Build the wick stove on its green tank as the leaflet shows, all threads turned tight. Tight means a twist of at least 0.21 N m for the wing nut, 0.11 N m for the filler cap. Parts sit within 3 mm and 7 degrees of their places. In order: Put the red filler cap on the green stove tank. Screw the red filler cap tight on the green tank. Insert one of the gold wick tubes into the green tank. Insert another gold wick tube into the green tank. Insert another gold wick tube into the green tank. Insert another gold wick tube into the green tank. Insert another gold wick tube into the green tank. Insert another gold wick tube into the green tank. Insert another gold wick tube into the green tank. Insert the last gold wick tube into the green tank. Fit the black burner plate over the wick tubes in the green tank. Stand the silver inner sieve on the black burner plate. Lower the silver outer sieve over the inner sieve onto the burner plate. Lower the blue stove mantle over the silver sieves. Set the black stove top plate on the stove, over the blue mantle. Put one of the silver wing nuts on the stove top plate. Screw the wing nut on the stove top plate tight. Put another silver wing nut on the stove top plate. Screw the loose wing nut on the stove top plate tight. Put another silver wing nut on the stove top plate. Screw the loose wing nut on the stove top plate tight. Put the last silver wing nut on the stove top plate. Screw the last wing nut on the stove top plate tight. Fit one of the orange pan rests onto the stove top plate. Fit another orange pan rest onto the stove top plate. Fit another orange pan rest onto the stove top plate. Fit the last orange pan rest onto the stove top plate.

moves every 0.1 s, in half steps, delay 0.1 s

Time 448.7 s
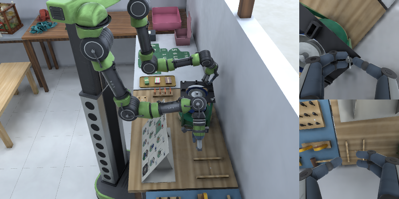C541 R550768465500600500499500600030t500476629i512523631m488523631e465725492 L590774603500600500584500555009t500516630i512489631m488491631e490728597

L498498501500518500500t500495497i500504498m500502498
L498500501500516500500t500489494i500509496m500507495
Lt500487492i500510495m500508494
Li500510495
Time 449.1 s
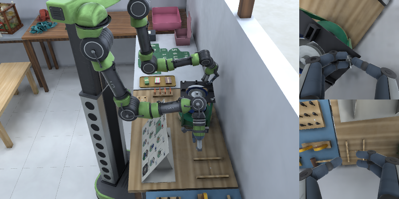C541 R550768465500600500499500600030t500476629i512523631m488523631e465725492 L591774603499600500588500548005t500513628i512489631m488493630e489728597

Li500512493
Lt500492495i500511493m500506496
Lt500490494i500512493m500507496
hold
Li500513493m500508496
Lt500489493i500513492
L497500503500498500500t500491495i500510494m500506496
L497500503500484500500t500497498i500504498m500502499
L497500503500472500500t500501500i500499500m500499500
